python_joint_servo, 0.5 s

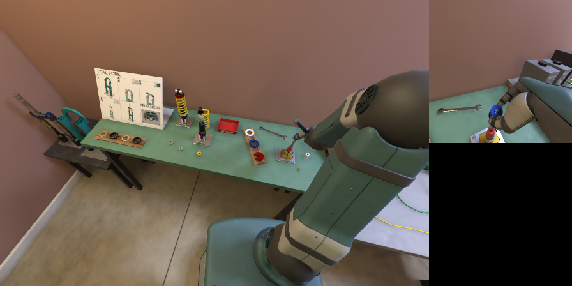R joints 26 19 132 -16 43, 532 -190 183, 42 25 -87, 52 -86 0, 11, tips 15 28 124, 15 64 125, 6 44 63. Torso joints 655. Base. Camera 14 176 798, 60 3 -80, 4 -100 0
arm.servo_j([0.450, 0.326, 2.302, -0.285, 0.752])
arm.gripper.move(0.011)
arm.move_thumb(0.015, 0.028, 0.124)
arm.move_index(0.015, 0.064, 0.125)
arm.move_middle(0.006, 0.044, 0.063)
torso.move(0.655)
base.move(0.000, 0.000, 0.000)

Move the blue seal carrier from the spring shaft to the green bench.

arm.servo_j([0.450, 0.243, 2.289, -0.188, 0.752])
arm.gripper.move(0.000)
arm.move_thumb(0.016, 0.038, 0.122)
arm.move_index(0.017, 0.054, 0.122)
